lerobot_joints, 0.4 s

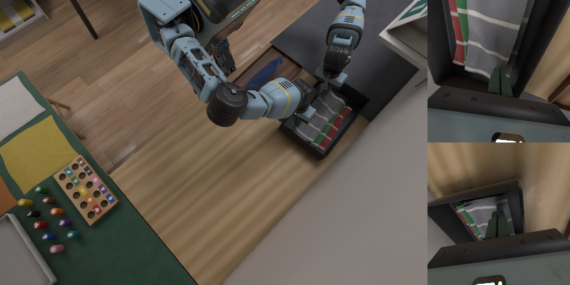R joints 120 18 -115 95 -100 59 -12, 535 -46 58, 24 9 -97, -97 -4 -24, 2. L joints 99 34 -88 103 63 -86 -18, 527 155 60, 23 7 -97, -97 -3 -23, 1. Torso joints 428. Base. Camera 592 -583 1004, -24 23 -94, 70 72 0
{"right_j1.pos": 119.9, "right_j2.pos": 18.0, "right_j3.pos": -115.0, "right_j4.pos": 94.7, "right_j5.pos": -100.3, "right_j6.pos": 58.5, "right_j7.pos": -11.8, "right_grip.pos": 2, "left_j1.pos": 99.2, "left_j2.pos": 34.2, "left_j3.pos": -87.6, "left_j4.pos": 102.6, "left_j5.pos": 62.6, "left_j6.pos": -85.8, "left_j7.pos": -18.2, "left_grip.pos": 1, "t1.pos": 427.6, "forward.pos": 0.0, "left.pos": 0.0, "turn_left.pos": 0.0}

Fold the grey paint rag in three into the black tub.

{"right_j1.pos": 119.3, "right_j2.pos": 17.4, "right_j3.pos": -115.3, "right_j4.pos": 94.3, "right_j5.pos": -100.2, "right_j6.pos": 58.9, "right_j7.pos": -11.8, "right_grip.pos": 4, "left_j1.pos": 98.3, "left_j2.pos": 34.8, "left_j3.pos": -87.6, "left_j4.pos": 103.6, "left_j5.pos": 62.6, "left_j6.pos": -85.3, "left_j7.pos": -17.7, "left_grip.pos": 1, "t1.pos": 427.6, "forward.pos": -0.1, "left.pos": 0.0, "turn_left.pos": 0.0}
